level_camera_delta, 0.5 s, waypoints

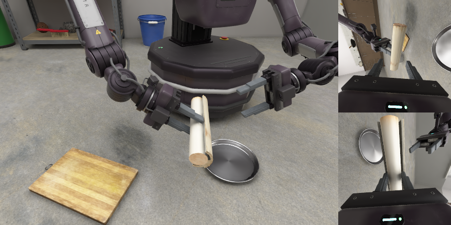R 72 318 400, 88 47 -11, 47 -88 -4, 37. L 209 273 441, -91 35 -23, 37 93 -5, 64. Camera 524, 1 58 82, 100 -2 0

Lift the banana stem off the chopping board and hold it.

R533481500499502477491 L481508495
